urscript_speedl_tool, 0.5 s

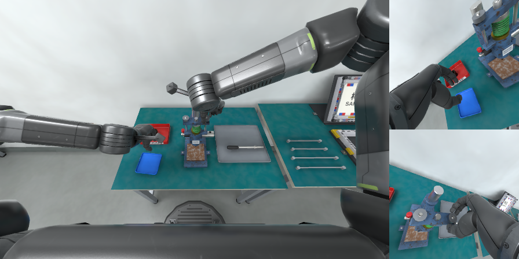R 48 389 359, 0 100 0, 41 0 91, 30, tips 15 24 124, 24 69 125, 6 70 125, -10 42 61, -21 39 55. L -184 473 289, 0 100 0, 0 0 -100, 32, tips 15 -23 124, 24 -70 125, 7 -70 125, -10 -40 66, -21 -39 59. Base. Head 0 52. Camera 1445, 0 79 61, 100 0 0

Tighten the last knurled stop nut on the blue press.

speedl(in_tool([-0.003, 0.001, 0.001, 0.01, -0.01, -1.88]), a=5) # right
rq_move(174) # right
set_thumb([0.000, 0.000, 0.000]) # right
set_index([0.000, 0.000, 0.000]) # right
set_middle([0.000, 0.000, 0.000]) # right
set_ring([0.000, -0.004, 0.009]) # right
set_little([-0.001, -0.001, 0.004]) # right
speedl(in_tool([0.001, 0.000, 0.000, 0.00, 0.00, 0.00]), a=5) # left
rq_move(170) # left
set_thumb([0.000, 0.000, 0.000]) # left
set_index([0.000, 0.000, 0.000]) # left
set_middle([0.000, 0.000, 0.000]) # left
set_ring([0.000, 0.000, 0.000]) # left
set_little([0.000, 0.000, 0.000]) # left
set_base([0.000, 0.000, 0.000])
set_head([0.00, 0.00])
